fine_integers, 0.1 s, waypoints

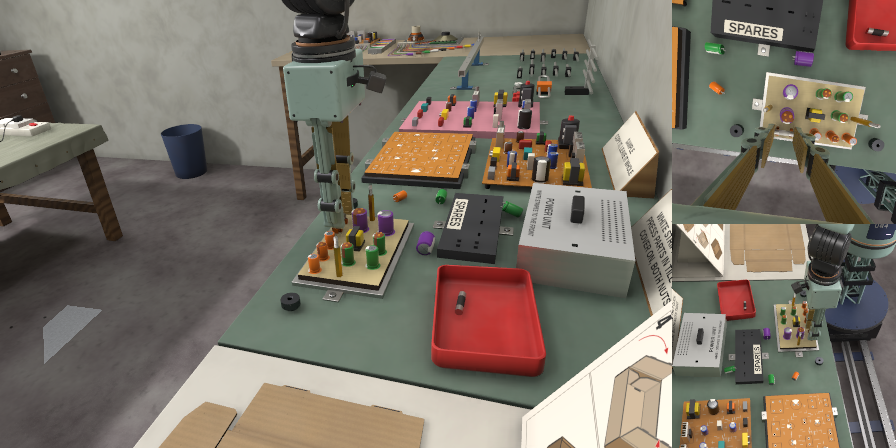R 671 -403 54, 0 0 -100, -100 1 0, 37. Camera -7 -659 417, 82 32 -48, 32 -94 -9
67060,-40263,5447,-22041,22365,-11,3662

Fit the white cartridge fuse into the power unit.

67062,-40263,4247,-22052,22358,22,2591
